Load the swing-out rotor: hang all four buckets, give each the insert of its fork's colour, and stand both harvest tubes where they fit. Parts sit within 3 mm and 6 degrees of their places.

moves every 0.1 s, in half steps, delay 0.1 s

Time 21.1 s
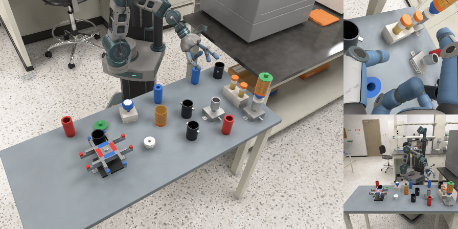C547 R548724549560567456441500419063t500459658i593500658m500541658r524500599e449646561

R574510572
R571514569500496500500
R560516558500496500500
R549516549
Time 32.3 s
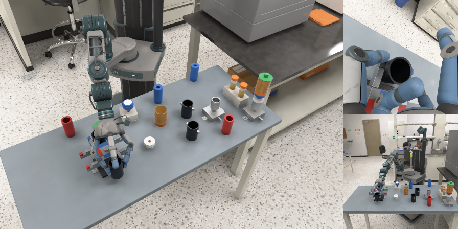C547 R455735407522567429404501471063t500459657i593500658m500541657r524500599e427663518

R522452516500498500500
R544460534
R566470549500496500500
R577480558500494500500
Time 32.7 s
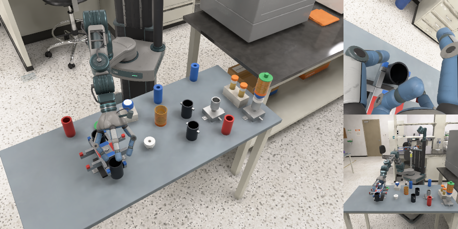C547 R460726410522567429404501470063t500459657i593500658m500541657r524500599e428659522

R583488561500492500500
R587492562498492499500
R586494564498490499500
R584496563500490500500
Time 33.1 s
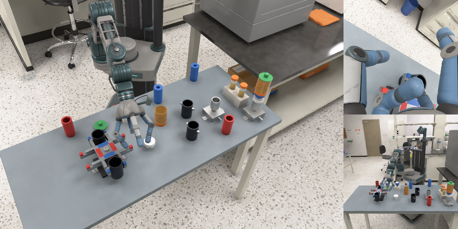C547 R477723423526566430406501466063t500459657i593500658m500541657r524500599e434654531

R586498564500490500500
R588500565500488500500
R586502564498488499500
R584504563498490499500
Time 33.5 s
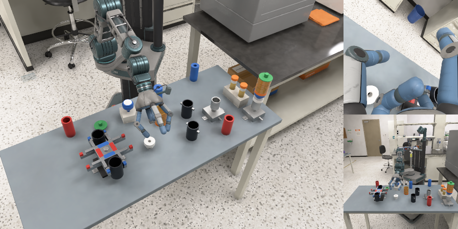C547 R495722437532565432409501458063t500459657i593500658m500541657r524500599e439651537

R586506564500490500500
R586506564500490500500
R581510560500492500500e532506511
R576514556500494500500
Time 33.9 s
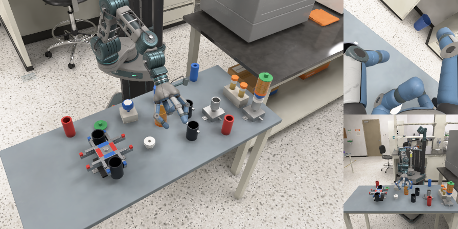C547 R513723450537565434413501451063t500459657i593500658m500541657r524500599e445650541

R566518549500494500500
R555524540
R537526526498498499500
R522526516
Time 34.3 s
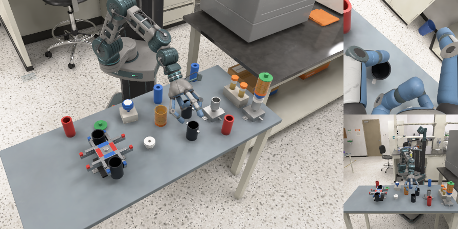C547 R528727461540565435415501448063t500459657i593500658m500541657r524500599e453651542

R510518508
hold
hold
hold
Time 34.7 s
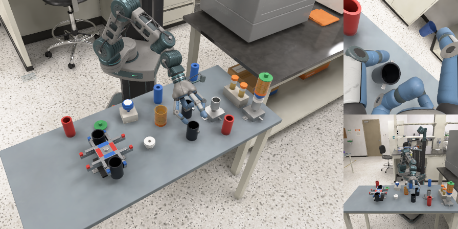C547 R531731463540564435415500448063t500459657i593500658m500541657r524500599e456652542

R498516499
R496532498501500503500
R498542499
R500540500
